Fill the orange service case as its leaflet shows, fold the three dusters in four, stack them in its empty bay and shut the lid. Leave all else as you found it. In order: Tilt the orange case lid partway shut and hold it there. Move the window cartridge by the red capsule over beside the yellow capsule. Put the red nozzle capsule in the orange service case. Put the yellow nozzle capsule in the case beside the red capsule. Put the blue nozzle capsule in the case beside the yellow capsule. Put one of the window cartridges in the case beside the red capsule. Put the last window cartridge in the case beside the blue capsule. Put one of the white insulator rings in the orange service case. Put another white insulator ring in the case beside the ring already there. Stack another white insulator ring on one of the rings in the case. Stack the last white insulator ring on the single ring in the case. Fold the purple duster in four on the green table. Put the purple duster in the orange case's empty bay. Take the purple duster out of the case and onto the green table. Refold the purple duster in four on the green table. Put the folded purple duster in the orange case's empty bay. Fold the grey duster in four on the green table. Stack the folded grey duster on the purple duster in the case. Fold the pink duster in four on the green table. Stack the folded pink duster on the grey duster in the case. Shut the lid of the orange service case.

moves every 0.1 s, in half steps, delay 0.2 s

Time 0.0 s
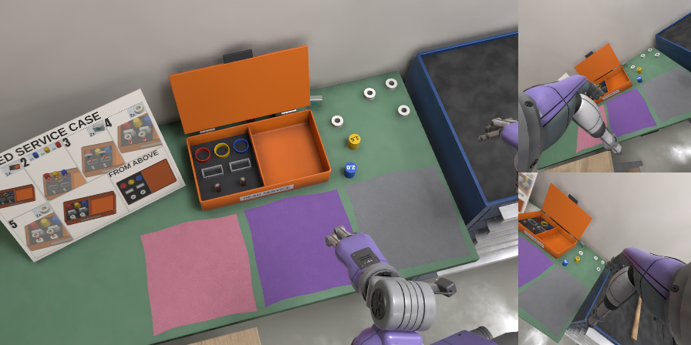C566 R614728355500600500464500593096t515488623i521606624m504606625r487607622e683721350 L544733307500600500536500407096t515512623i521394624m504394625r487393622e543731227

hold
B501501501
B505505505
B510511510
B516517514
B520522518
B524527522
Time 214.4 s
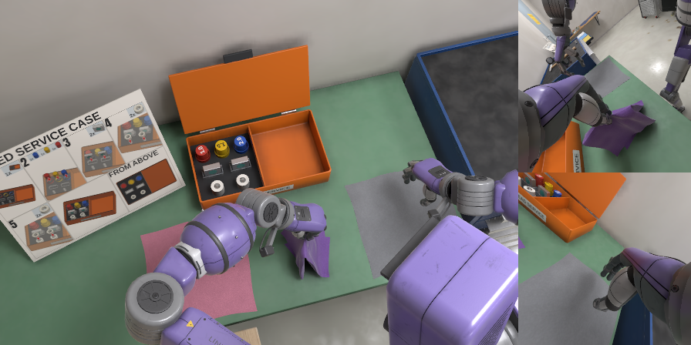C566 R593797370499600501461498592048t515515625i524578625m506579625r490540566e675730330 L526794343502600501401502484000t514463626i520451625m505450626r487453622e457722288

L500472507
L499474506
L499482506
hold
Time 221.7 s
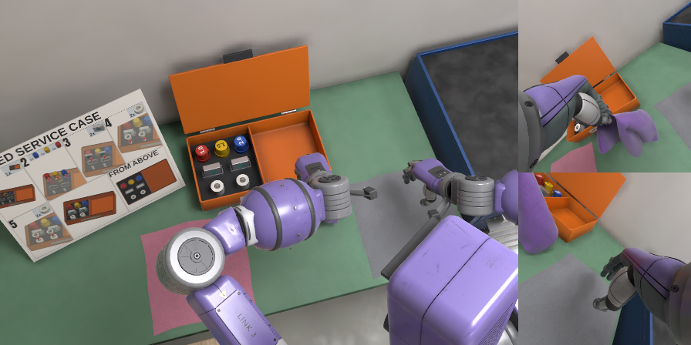C566 R593797370499600501461498592048t515515625i524578625m506579625r490540566e675730330 L531772364499600502524502403000t514463626i520451625m504450626r487453622e474703302

L522472479
L522474479
L524476478e514476500
L523476477
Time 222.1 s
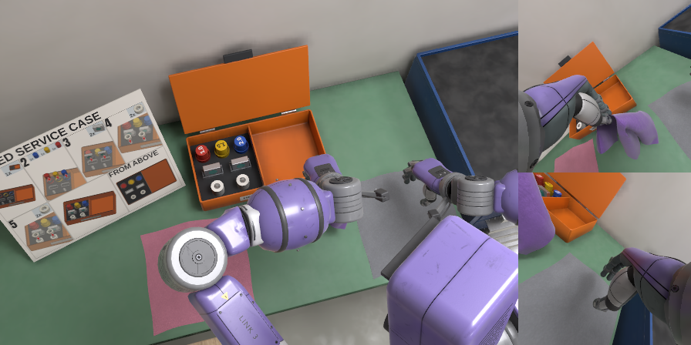C566 R593797370499600501461498592048t515515625i524578625m506579625r490540566e675730330 L535766360499600501524501403000t514463626i520451625m504450626r487453622e475699302

L522476479
L515486487500500500500
hold
hold
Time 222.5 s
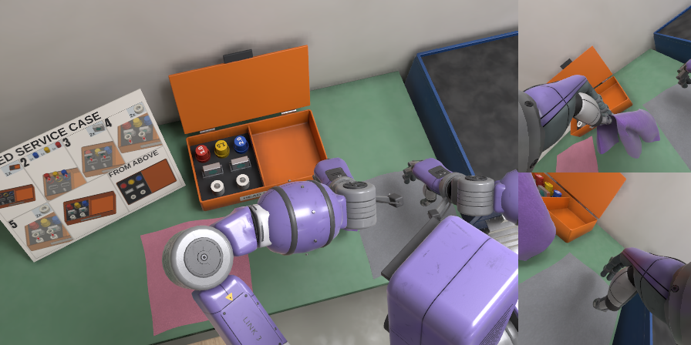C566 R593797370499600501461498592048t515515625i524578625m506579625r490540566e675730330 L540762356499600502524502403000t514463626i520451625m504450626r487453622e478695302

hold
hold
hold
hold
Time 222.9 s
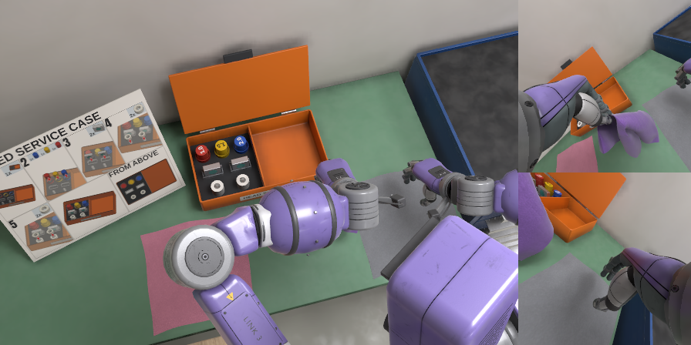C566 R593797370499600501461498592048t515515625i524578625m506579625r490540566e675730330 L540762356499600501524502403000t514463626i520451625m504450626r487453622e478695302

hold
hold
hold
hold
